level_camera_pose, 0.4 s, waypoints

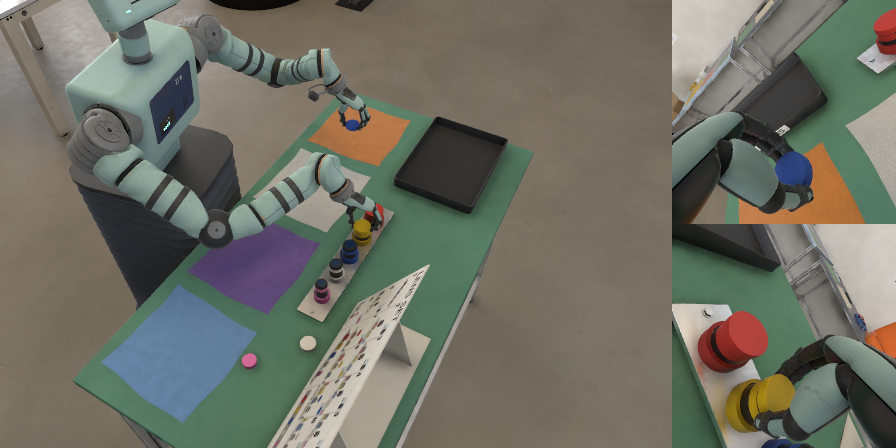R 69 1044 892, 2 99 -15, 99 -4 -14, 36, tips 13 13 104, 18 61 105, 4 62 105. L 47 976 1220, 0 100 0, -96 0 27, 33, tips 13 -16 105, 18 -60 105, 4 -62 105. Base. Camera 1103, 0 76 65, 100 0 0
R517761473502599485599496486036t500500500i500500500m500500500 L512744555500600500404500527033t500500500i500500500m500500500 B500500500

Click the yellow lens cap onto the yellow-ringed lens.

R517763473501599486599497486022t502530491i499481494m501489497 L512744555500600500404500526018t502478494i499513497m500509498
